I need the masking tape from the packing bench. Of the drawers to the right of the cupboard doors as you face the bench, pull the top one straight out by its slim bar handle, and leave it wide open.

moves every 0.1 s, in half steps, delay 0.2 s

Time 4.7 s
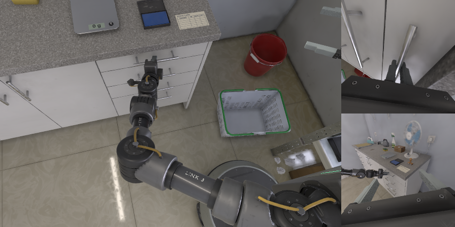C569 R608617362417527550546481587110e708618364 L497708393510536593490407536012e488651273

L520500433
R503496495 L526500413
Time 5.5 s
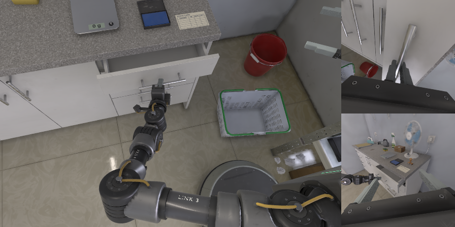C569 R608617362417527550546481587110e708617364 L506708359508535593491407536012e480647246

L531502390
L533502390
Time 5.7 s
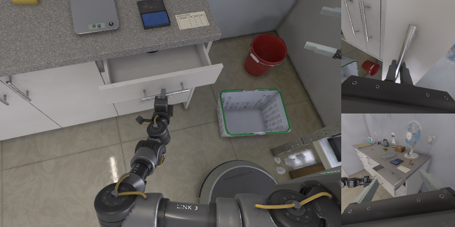C569 R608617362417527550546480587110e708617364 L508708350509535593491407536012e479646242

L533502388
L533502388
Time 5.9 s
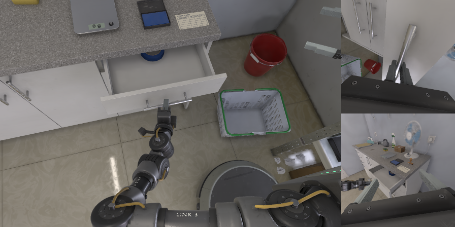C569 R608617362417527550546481587110e708617364 L511708339509535593491407536012e479644235

L533502388
L533502388
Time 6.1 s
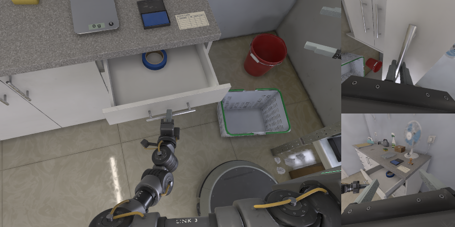C569 R608617362417527550546480587110e708617364 L514708327509535593491407536012e479642228

L533502388
L532502392
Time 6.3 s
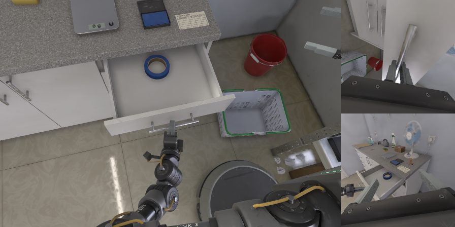C569 R608617362417527550546481587110e708617364 L517708316509535593491407536012e479640223

L530502402
L526502415
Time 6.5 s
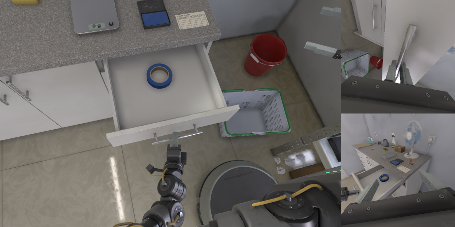C569 R608617362417527550546480587110e708617364 L520708304509535593491407536012e480638218

R502500500 L523502429
L518502442
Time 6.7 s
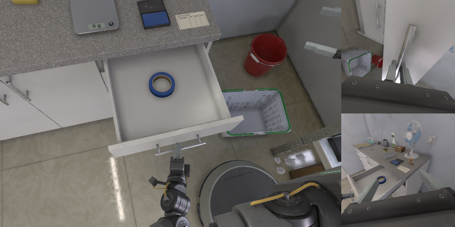C569 R608617362417527550546480587110e708617364 L523708295509535593491407536012e480637216

L516502454
L514502464
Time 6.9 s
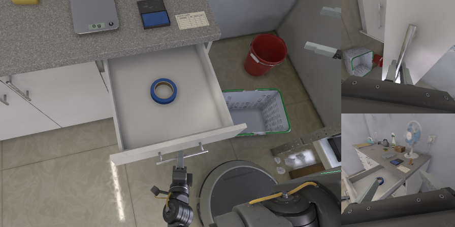C569 R608617362417527550546480587110e708618364 L524708288509535593491407536012e480637214

L510502473
L508502483
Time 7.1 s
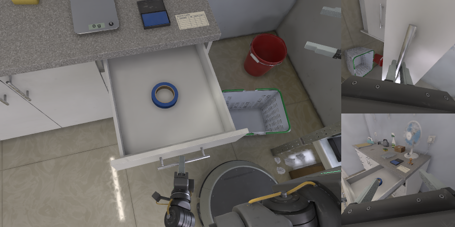C569 R608617362417527550546480587110e708618364 L526708283509535593491407536012e481637214

L506500491
hold
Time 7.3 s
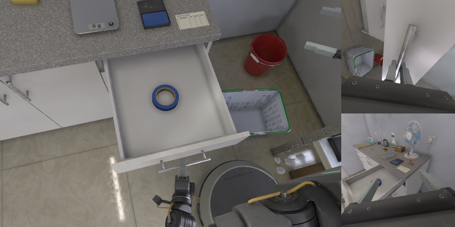C569 R608617362417527550546480587110e708618364 L526708281509535593491407536012e481638213

hold
hold
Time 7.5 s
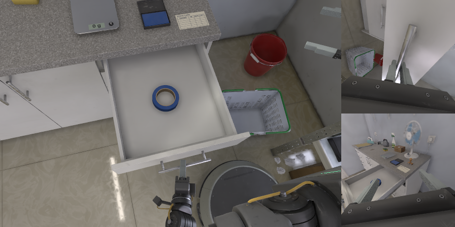C569 R608617362417527550546480587110e708618364 L526708281509535593491407536012e481638213

L503500495498502500527
hold
L504498491
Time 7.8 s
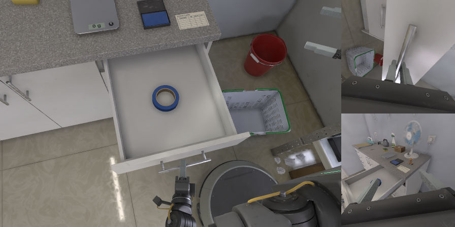C569 R608617362417527550546480587110e708618364 L526708281509535593491407536012e481638213

L503496486
L498492479
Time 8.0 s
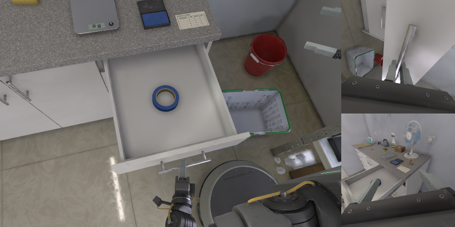C569 R608617362417527550546480587110e708618364 L526708281509535593491407536013e481637213

L496488469498500500506
L496482452
